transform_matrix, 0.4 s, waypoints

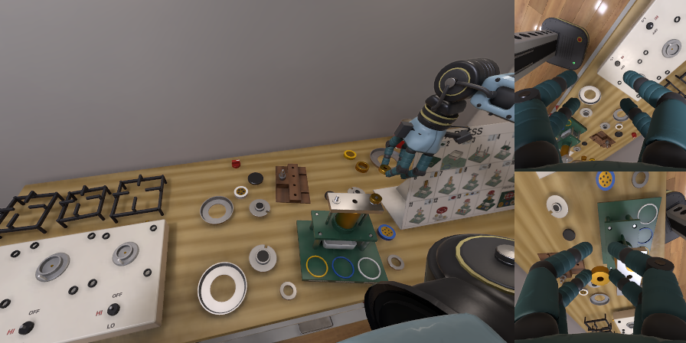R 302 -522 278, 6 8 -99, -82 58 0, 16, tips 19 -16 131, 19 16 131, -19 17 131, -19 -17 131. L 303 240 424, 0 0 -100, 94 33 0, 49, tips 19 33 131, 19 -33 131, -19 -33 131, -19 33 131. Base. Head -29 46. Camera 122 -40 668, 61 -33 -72, -48 -88 0
right matrix: -0.572 -0.818 0.062 0.302 -0.814 0.575 0.081 -0.522 -0.102 -0.004 -0.995 0.278; gripper: 0.016; thumb: 0.019 -0.016 0.131; index: 0.019 0.016 0.131; middle: -0.019 0.017 0.131; ring: -0.019 -0.017 0.131
left matrix: -0.330 0.944 0.000 0.303 0.944 0.330 0.001 0.240 0.002 0.000 -1.000 0.424; gripper: 0.049; thumb: 0.019 0.033 0.131; index: 0.019 -0.033 0.131; middle: -0.019 -0.033 0.131; ring: -0.019 0.033 0.131
base: 0.000 0.000 0.000
head: -0.499 0.800

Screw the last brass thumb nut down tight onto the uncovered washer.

right matrix: 0.003 -1.000 0.003 0.318 -0.995 -0.002 0.099 -0.442 -0.099 -0.004 -0.995 0.284; middle: -0.019 -0.014 0.114; ring: -0.019 0.016 0.113
left matrix: -0.330 0.944 -0.001 0.303 0.944 0.330 0.000 0.240 0.000 -0.001 -1.000 0.424; gripper: 0.050
head: -0.497 0.800
